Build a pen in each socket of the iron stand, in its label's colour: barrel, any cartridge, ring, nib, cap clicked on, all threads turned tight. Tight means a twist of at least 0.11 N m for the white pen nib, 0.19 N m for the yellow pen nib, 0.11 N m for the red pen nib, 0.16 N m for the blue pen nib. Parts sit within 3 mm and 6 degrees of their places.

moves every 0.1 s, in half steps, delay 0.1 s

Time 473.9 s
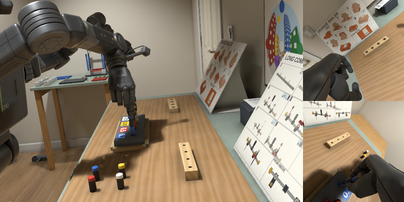C514 R477561476500600500524500403004t514533624i516558625m506545562r490543556l478542550e437494433 L465538603500600500400500500015t517474607i517432608m506457574r491460566l479461559e379527634

R498498499t504512496i501490497
hold
hold
hold
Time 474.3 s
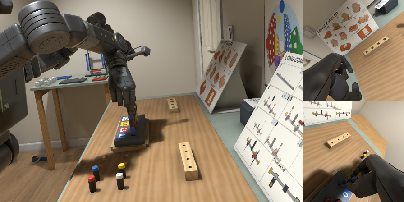C514 R477561476499600500524500403004t515534624i516559626m506545562r490543556l478542550e437494433 L465538603500600500400500500015t517474607i517432608m506457574r491460566l479461559e379527634

R497498500501494498500t501506498i501493498
R497498500501482498500t500501500i500499500
R497498497502446501500t500499500i500501500
R498498496502408501500t500499500i500502500e480488435
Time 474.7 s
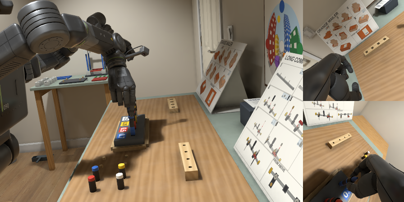C514 R477561476500600500529500404005t516533624i516560626m506545562r490543556l478542550e437494432 L465538603500600500400500500015t517474607i517432608m506457574r491460566l479461559e379527634

R498498496500386500500t500498500i500502500
R497498497501382498500t500498500i500502500e467498404
R498498499501380498500t500496500i500504500m500500501
R498496499500382500500t499498500m500500502r500499502l500499503
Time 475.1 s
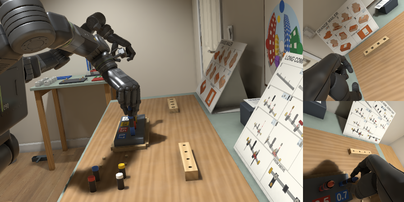C514 R477561476499600500585501447008t516531624i516562626m506545562r490543556l478542550e432493416 L464538603500600500400500500015t517474607i517432608m506457574r491460566l479461559e379527634

R498498499500384500500m500499504r500498506e461534405
R498498499500386500500m500498508r500498504l501498506e460528419
R497498497503398500500t500499500m500499504r500498506l500499503
R500498497503408500500m500498505r500499505
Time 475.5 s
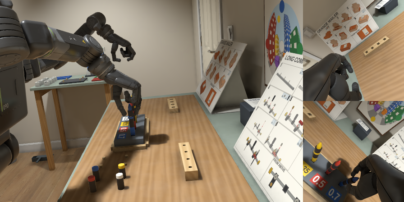C514 R477561476499600499596501526011t515529624i516566626m506544567r490541560l478540554e424498397 L465538603500600500400500500015t517474607i517432608m506457574r491460566l479461559e379526635

R500498497503414500500m500499504l500500502e491538470
R501498498502416501500r500500502e505554481
R501496498500418500500r500500501e519580489 Le501504498
R500500497500412500500m500501501l501500502e532600505
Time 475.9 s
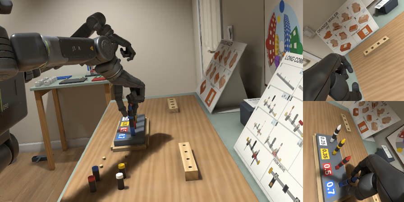C514 R477561477500600499563501578011t515528624i516566626m507542573r490540565l478540557e422507390 L464538603500600500400500500015t517474607i517432608m506457574r491460566l479461559e379527635

R498498496500402500500e540588527
R498500496500392500500
R498500499501384498500
R497498500503390500500
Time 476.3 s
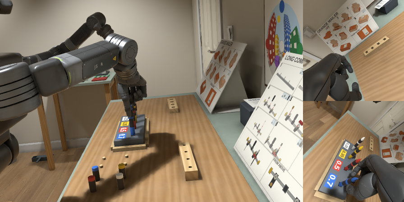C514 R477561476500600499501501600012t515528624i516566626m507543574r490540566l479540559e430524395 L465538603500600500400500500015t517474607i517432608m506457574r491460566l479461559e379527635

R497498500500430500500
hold
R498498496498496499500
hold
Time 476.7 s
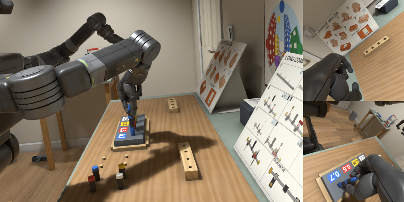C514 R477561477500600500452500588012t515528624i516566626m507543574r490540566l479540559e437526406 L465538603500600500400500500015t517474607i517432608m506457574r491460566l479461559e379527635

Ri500497499
R498498499500504500500t500505500i500493499
R498498499500510500500i500494500
R498498496500514500500i500496500
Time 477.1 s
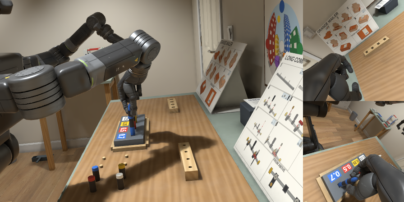C514 R477561476500600500453500588009t515529624i516563625m507543574r490540566l479540559e437526406 L465538603500600500400500500015t517474607i517432608m506457574r491460566l479461559e379527635

R498498496500514500500i500495500e491492485
R497498497500514500500t500503499i500496499
R498498499501516498500t501508498i501493498m500500498r500500498l500500499
R498498499500540500500t502512496i502490496m500500497r500500497l500500497
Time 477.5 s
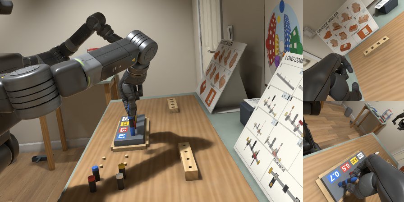C514 R477561476500600500461500592005t515531625i516559626m507543574r490540566l479540559e435525403 L464538603500600500400500500015t517474607i517432608m506457574r491460566l479461559e379527635

R500500497498578499500m500500497
R498498496500600500500t501512496i502489496m500500497r500500497l501500498e455476438
R497496497501602498500t501512497m500500497r500500497l501501498e453458444
R496498499501598498500t502511497m500500497l501501498
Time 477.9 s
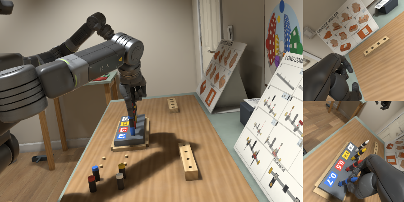C514 R477561476500600499506501600003t514533624i516558625m507543570r490540563l479540556e429523394 L465538603500600500400500500015t517474607i517432608m506457574r491460566l479461559e379527635

R497498500501592498500m500500497r500500497l500500498
R498498499501590498500m500500497l500500498e485454496
R498498499500590500500t504512497m500500497r500501497l500500498e494444511
R498498499502592501500
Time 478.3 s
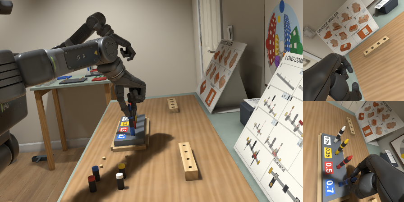C514 R477561476500600499566501575003t513533624i516558625m507544567r490540559l479540554e424514389 L465538603500600500400500500015t517474607i517432608m506457574r491460566l479461559e379527635

R498498499500596500500m500501498l500501498e519454541
R498498499500604500500m500501498r499501499
R498498499500612500500
R498498499500616500500e543464593
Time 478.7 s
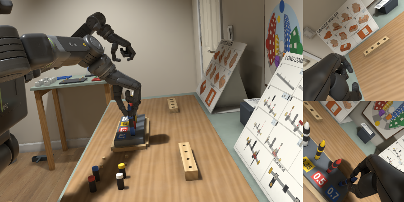C514 R477561476499600500598501518003t514533624i516558625m507544564r490541557l479541551e427505397 L465538603500600500400500500015t517474607i517432608m506457574r491460566l479461559e379526635

R498498499498616499500r500501499
R498498499498618499500e539478605
R497500500499618502500e525464612
R497498500500616503500e513460608
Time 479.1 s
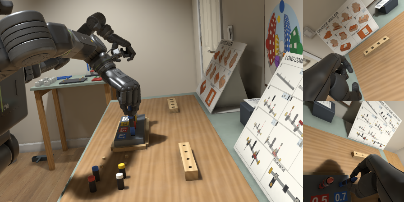C514 R477561476500600500581500441003t514533624i516558625m507545563r490542556l478541551e435499416 L465538603500600500400500500015t517474607i517432608m506457574r491460566l479461559e379527634

R496498499499608502500
R496498499499568502500
hold
hold
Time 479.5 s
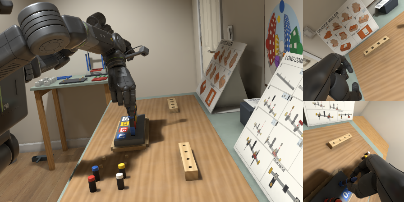C514 R477561476500600500525500403003t514533624i516558625m507545563r490542556l478541551e437495432 L465538603500600500400500500015t517474607i517432608m506457574r491460566l479461559e379527634

Rt504512497i501490497r500501500
hold
Rt504511497
R500498500501498498500t501505499i501495499
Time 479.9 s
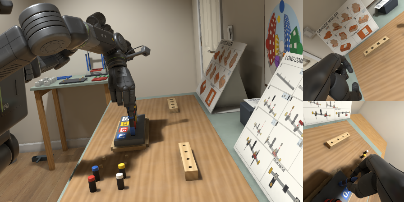C514 R477561476499600500523500403003t515533624i516559626m507545563r490543556l478541551e437496433 L464538603500600500400500500015t517474607i517432608m506457574r491460566l479461559e379527634

R498498499501492498500t499499500i500499500r500499500
R500498497500462500500t499498500i500500499e491488480
R498498496500420500500i500501499
R497498497500392500500t500498500i500502500e475486423
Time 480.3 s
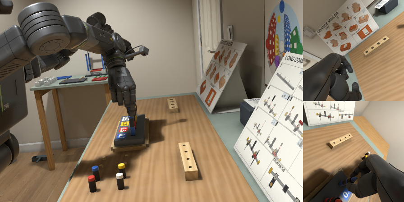C514 R477561476500600500534500406006t515531625i516560626m507545563r490542556l478541551e437495431 L465538603500600500400500500015t517474607i517432608m506457574r491460566l479461559e379527634

R497498497501382498500t500497500i500503500
R497498497500380500500i500503500e465506400
R497498497502380501500i500503500m500500502r500500502l500499501
R498498499502382501500m500500504r500500504l500499503e459530401
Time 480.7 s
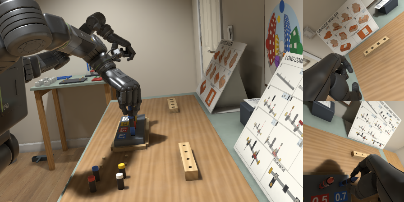C514 R477561476500600500591500458010t515529625i516563625m507545563r490542556l478541551e431494413 L464538603500600500400500500015t517474607i517432608m506457574r491460566l479461559e379527634

R498498499503384500500m500499504r500499503l500499503
R498498499501392498500i499501500m499499507r500499506l501499506e464530430
R500498497501404498500
R501498498503412500500m500500505r500499504l500500503
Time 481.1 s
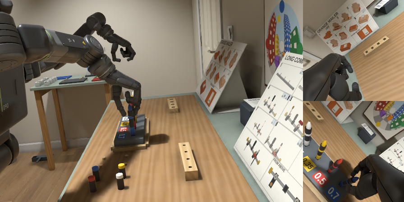C514 R477561476499600499593501537011t515528625i516565625m507543568r490541561l478540555e424500395 L465538603500600500400500500015t517474607i517432608m506457574r491460566l479461559e379527635

R501498498502416501500r500500502l500500502
R501496498500418500500m500500502r500500502e513570487 Le499500502
R500498497500416500500e524592496
R498500496500406500500m500500501e534598515
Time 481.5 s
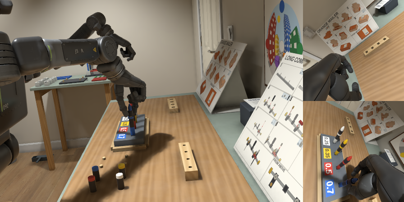C514 R477561477500600499556501583012t515528625i515566625m507543573r490540565l479539559e423510390 L465538603500600500400500500015t517474607i517432608m506457574r491460566l479461559e379527635

R498500496500396500500
R498500499500388500500
R497498500500384500500
R497496500503412500500
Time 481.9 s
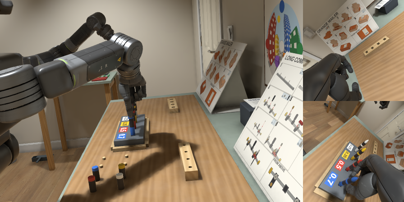C514 R477561476500600499489501599011t515528625i515566625m507543574r490540566l479539559e432525397 L465538603500600500400500500015t517474607i517432608m506457574r491460566l479461559e379527635

R498496499501456498500
R498498496
hold
hold
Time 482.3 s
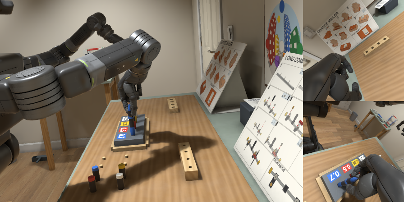C514 R477561476500600500451500587011t515528625i515566625m507543574r490540566l479539559e437527406 L465538603500600500400500500015t517474607i517432608m506457574r491460566l479461559e379527635

hold
R500500500500506500500t500502500i500499500
R498498499500512500500t500506500i500495500
R497498497500516500500
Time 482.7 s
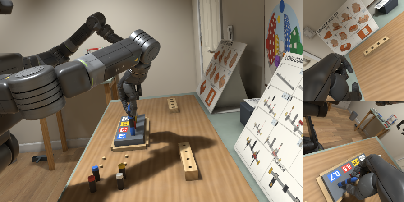C514 R477561476500600500453500588011t515528625i515566625m507543574r490540566l479539559e437527406 L465538603500600500400500500015t517474607i517432608m506457574r491460566l479461559e379527635

R497498497500516500500t500505500i501494500e491494485
R500498497500514500500t500505500i501494500
R500498497500520500500t500503499i500497499
R498498499500554500500t501507497i501494497m500500499r500500498l500500499
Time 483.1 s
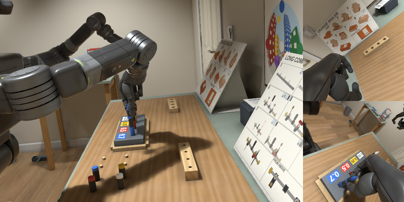C514 R477561476500600500462500593004t515533625i516561626m507543574r490540566l479539559e435526403 L464538603500600500400500500015t517474607i517432608m506457574r491460566l479461559e379527635

R497500497500590500500t502511496i502490496m500500497r500500497l501500497e458484438
R495498496501604498500
R497496497501600498500t502511497i501490497m500500497r500500497l501501497e456452452
R497496500503594500500m500500497r500500497
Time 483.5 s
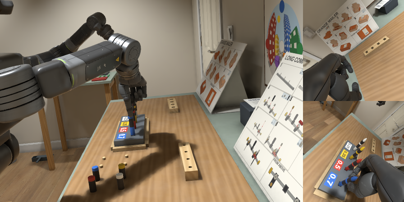C514 R477561476500600499514501599002t514534624i516560625m507543572r490540563l479539557e428523393 L465538603500600500400500500015t517474607i517432608m506457574r491460566l479461559e379527635

R497496500503592500500t503511497m500500497l500500498
R497498500500590500500m500500497r500500497l500500498
R498498499500592500500e502450520
R498498499500594500500m500500497r500501497l500501498
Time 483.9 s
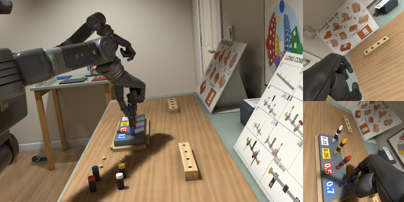C514 R477561476500600499571501571003t514534624i516560625m507544568r490540560l479540554e424514389 L465538603500600500400500500015t517474607i517432608m506457574r491460566l479461559e379526635

R498498499500598500500e524456547
R500498500500606500500m500500497l500501498
R500498500500614500500r499501498e542458588
R500498500500618500500
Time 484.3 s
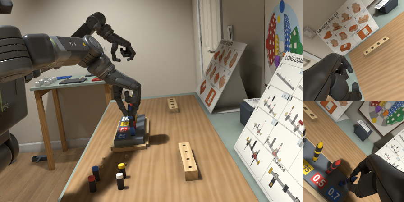C514 R477561476499600500599501510003t514534624i516560625m507544565r491541557l479541552e428505398 L465538603500600500400500500015t517474607i517432608m506457574r491460566l479461559e379526635

R498498499500618500500m500501499r499501499
R497498497499618502500e534478604
R497500497499616502500e518456612
R497498497499618502500e512462607
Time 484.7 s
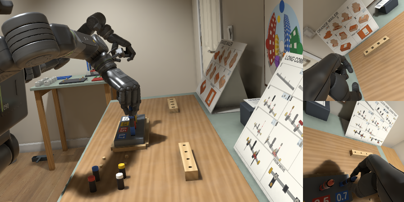C514 R477561476500600501576501435003t514534624i516560625m507544563r490542556l478541551e435500417 L465538603500600500400500500015t517474607i517432608m506457574r491460566l479461559e379527635

R497496500499592502500
R497498500499550502500
hold
Rt504508498i501494499r500501500
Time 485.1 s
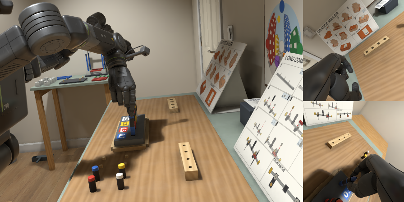C514 R477561477500600500523500403003t514534624i516560625m507545563r490542556l478541551e437496433 L465538603500600500400500500015t517474607i517432608m506457574r491460566l479461559e379526634

R497498497t503505498i500497499l500500501
Rt503505499m500500502r500500502
Rl501499502
R498498499501496498500t501502500i500498500m500500501r500500501l500500501
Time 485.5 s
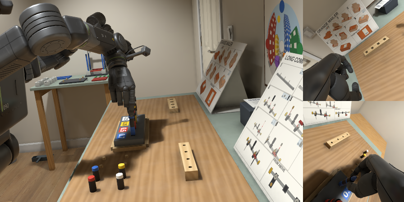C514 R477561476500600500523500403004t516534624i515561625m507545564r490543557l478542552e437496433 L464538603500600500400500500015t517474607i517432608m506457574r491460566l479461559e379526634

R498498499501492498500t499500500i500499500m500500499r500500498l500500499
R497498497500466500500t500499500i500501500
R498498496500424500500t500498500i500501500m500500499r500500499
R498498496500394500500t501498500i500502500e476488424
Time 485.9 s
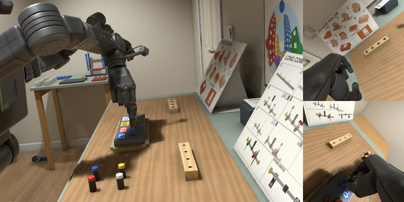C514 R477561476500600500532500405005t515533625i515562626m507545564r490542556l478541552e437495431 L465538603500600500400500500015t517474607i517432608m506457574r491460566l479461559e379526635

R497498497500382500500t500497500i500503500
R497498497500382500500t500497500m500500502r500499502l500500501e465504403
R498498499503382500500m499499505l501498503
R498498499502384501500m499499504r500499506l501498505e459530398
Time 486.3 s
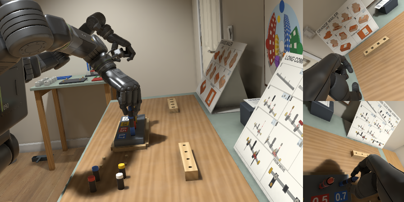C514 R477561476499600500590500456010t516530625i515565626m507544564r490542557l478541552e432494413 L464538603500600500400500500015t517474607i517432608m506457574r491460566l479461559e379526634

R498498499500386500500t500499500m499499507r500499504l501499503
R498498499501390498500m500500505e462530429
R500498497503402500500m500500505r500500502l500500502
R500496497503410500500r500500502
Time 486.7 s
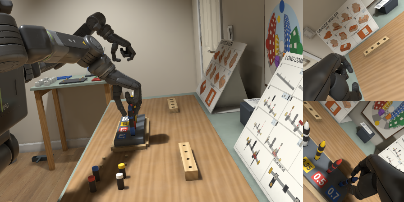C514 R477561476499600499594501535011t515529625i515566626m506543571r490540562l479539556e424501395 L465538603500600500400500500015t517474607i517432608m506457574r491460566l479461559e379526635

R500498497502416501500r500500502
R500500497500418500500r500500502l501500502e512566489
R501500498500418500500r500500502e522582498
R500500497500408500500r500500502e534598515
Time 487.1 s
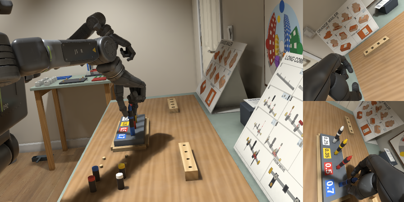C514 R477561476500600499557501582011t515528625i515566626m506543574r490540564l478539558e423510390 L464538603500600500400500500015t517474607i517432608m506457574r491460566l479461559e379527635

R500496497500396500500l500500501
R497502497502388501500
R497498500503382500500
R497498500501408498500
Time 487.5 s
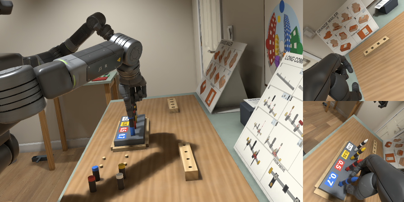C514 R477561476499600499491501600011t515528625i515566626m506543574r490540566l479539560e431525397 L465538603500600500400500500015t517474607i517432608m506457574r491460566l479461559e379527635

R497496500500454500500
R497498497498488499500
hold
R498498496
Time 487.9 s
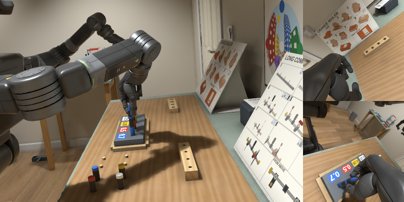C514 R477561477499600500452500588011t515528625i515566626m506543574r490540566l479539560e437527406 L465538603500600500400500500015t517474607i517432608m506457574r491460566l479461559e379527635

hold
Rt500501500i500499500
R498498499500504500500t499505500i500494500
R500498497500508500500
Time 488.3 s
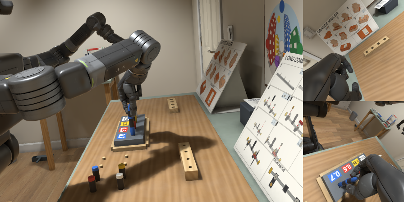C514 R477561476500600500452500588011t515528625i515565626m506543574r490540566l479539560e437527406 L465538603500600500400500500015t517474607i517432608m506457574r491460566l479461559e379527635

R498498496500514500500t500505500i501494500
R497498497500516500500i500495500e491494485
R498498499500516500500t501505498i501494498r500500499
R498498499500514500500t501509497i501491496m500500498r500500497l500500498
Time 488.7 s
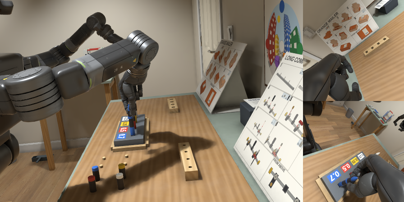C514 R477561476500600500459500591004t515532625i516560626m506543574r490540566l479539560e436527404 L465538603500600500400500500015t517474607i517432608m506457574r491460566l479461559e379527635

R498500499500538500500t501513496i502489496m500500497l501500497
R498500499500578500500m500500497r500500497
R498498496501600498500m500500497r500500497l501501497e451476433
R495496496501602498500t503511496m500500497r500500497e454456445
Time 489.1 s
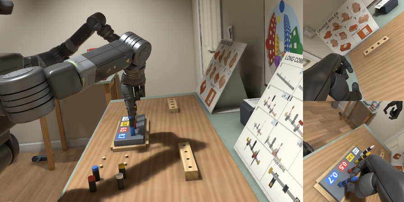C514 R477561476499600499488501599003t514533624i516559625m506543571r490540563l479539557e432526398 L465538603500600500400500500015t517474607i517432608m506457574r491460566l479461559e379527635

R497498497501596498500m500500497r500500497l500500498
R497498500500592500500t504511497i501489496m500500497r500500497l500500498
R499498502502592501500e487452497
R498498499502592501500m500500497r500501497l500501498
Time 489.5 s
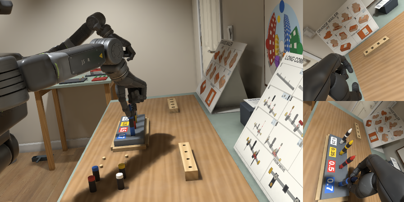C514 R477561476500600499554501584003t514533624i516559626m506543568r490540560l479540554e425518389 L464538603500600500400500500015t517474607i517432608m506457574r491460566l479461559e379527635

R498498499501592498500e507450526
R498498499500596500500
R498498499500602500500i502490497m500501498r499501499l500501499
R498498499500610500500e540460578
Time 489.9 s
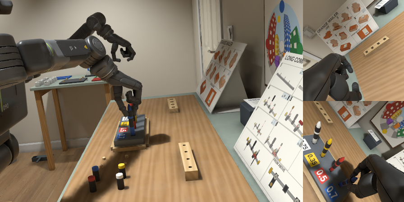C514 R477561476499600500594501535003t514533624i516558625m506544565r490541557l478541552e425508393 L464538603500600500400500500015t517474607i517432608m506457574r491460566l479461559e379527635

R498498499498616499500
R498498499497618500500t504512496m500501499r500502499
R498498499499618502500e541484605
R498500499499618502500e525462610
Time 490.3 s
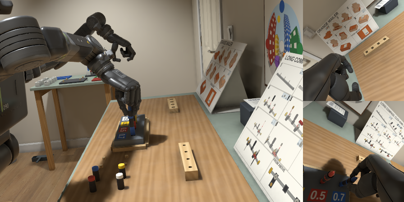C514 R477561476500600501591500459003t514533624i516559626m506545563r490542556l478542551e433502410 L465538603500600500400500500015t517474607i517432608m506457574r491460566l479461559e379527635

R497498497499618502500e514456611
R496498499499608502500e508468596
R497498500500566500500
R497498500500526500500
